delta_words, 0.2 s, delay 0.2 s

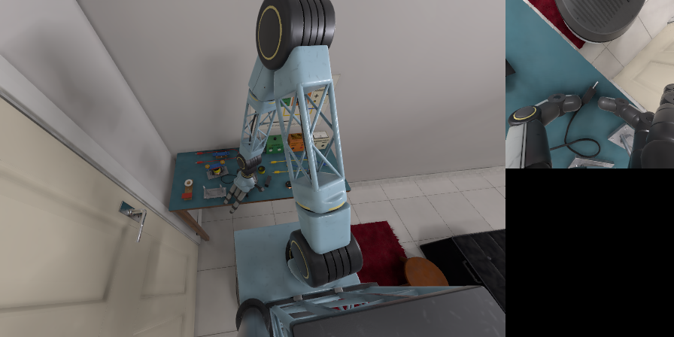R -40 860 418, -9 99 -9, -68 -13 -72, 26, tips 0 -26 158, 30 124 157, 0 23 160, -30 114 166. Camera 1667, 0 83 56, 100 0 0

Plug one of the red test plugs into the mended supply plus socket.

R left 1 up 26 away 1 open 1t500499500i500500500m500499500r500506495
